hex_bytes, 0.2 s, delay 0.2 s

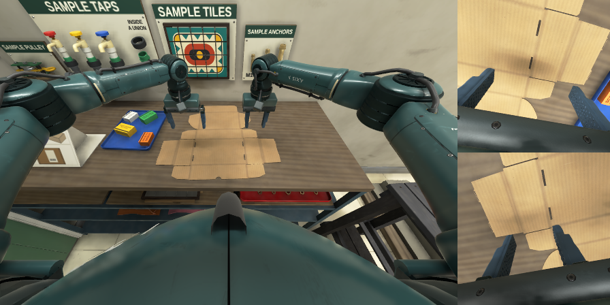R 104 388 473, 0 100 0, -100 -1 -2, 55. L -158 387 467, -1 100 1, -100 -1 -1, 110. Base. Head 0 50. Camera 1313, 0 77 64, 100 0 0

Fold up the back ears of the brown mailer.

7D286999D80179B7E98057D382B9A48197F97E3732800800800800800
